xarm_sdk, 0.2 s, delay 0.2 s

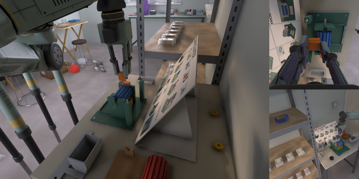R 549 7 217, 6 0 -100, -100 1 -6, 25. Base. Camera 753 -410 435, -30 78 -54, 94 33 -5
arm.set_servo_cartesian([548.9, 6.9, 217.4, -176.4, 0.0, -90.7])
arm.set_gripper_position(178)
base.move(0.0, 0.0, 0.0)

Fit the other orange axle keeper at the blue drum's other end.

arm.set_servo_cartesian([519.6, -3.5, 149.5, -179.9, 0.0, -90.4])
arm.set_gripper_position(124)
base.move(0.1, 0.0, 0.0)
